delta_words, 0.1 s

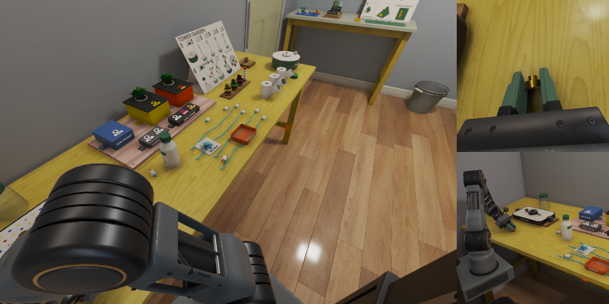R -302 565 199, 23 62 75, 96 -1 -29, 22. Base. Camera 588, 0 69 72, 100 0 0

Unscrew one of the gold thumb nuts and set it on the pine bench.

R up 1 tipaway 0 close 6 B500500500
